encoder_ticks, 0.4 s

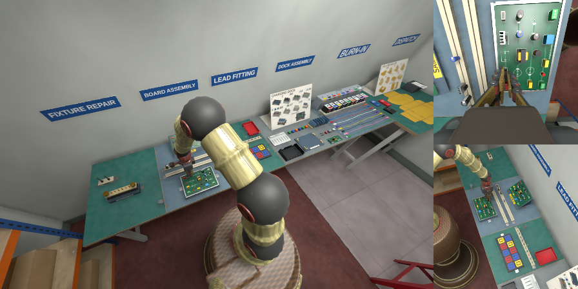R joints -15 18 39 97 0 26 108, 514 125 860, 0 0 -100, -100 6 0, 6. Torso joints 261. Base. Camera 45 161 1745, 55 -27 -79, -43 -90 0
1883,2248,2492,3157,2044,2341,3278,6,261,0,0,2048

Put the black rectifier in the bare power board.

1883,2257,2496,3152,2043,2334,3277,0,261,0,0,2048
